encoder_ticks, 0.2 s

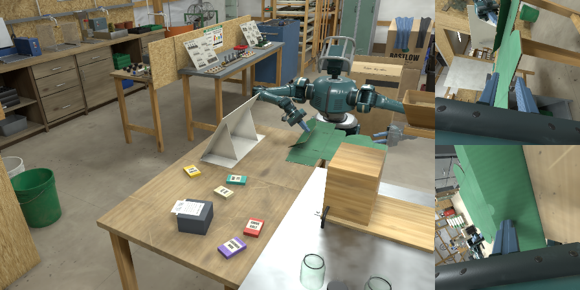R joints 96 42 -88 100 -62 51 -122, 485 -19 842, 10 75 -66, -7 -65 -76, 0. L joints 121 118 -128 118 -23 50 3, 362 333 808, 57 -81 -10, -7 8 -99, 31. Torso joints 148. Base. Camera 2272 485 1696, -75 -47 -46, -51 86 -4
3142,2523,1044,3190,1347,2624,662,0,3427,3390,593,3391,1783,2617,2087,31,148,0,0,2048

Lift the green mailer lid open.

3138,2520,1040,3189,1345,2627,659,0,3455,3322,523,3418,1807,2516,2062,31,148,0,0,2048
